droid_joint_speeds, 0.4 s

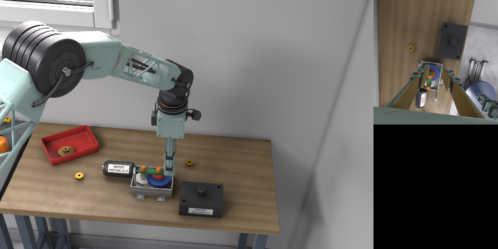R joints 35 51 77 0 52 55, 793 -537 134, 0 0 -100, -100 -1 0, 45. Torso joints 143. Camera -290 -601 1237, 76 1 -65, 6 -100 5

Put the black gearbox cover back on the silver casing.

[0.22, 0.07, -0.17, 0.00, 0.09, -0.22, 0.74, 0.000]
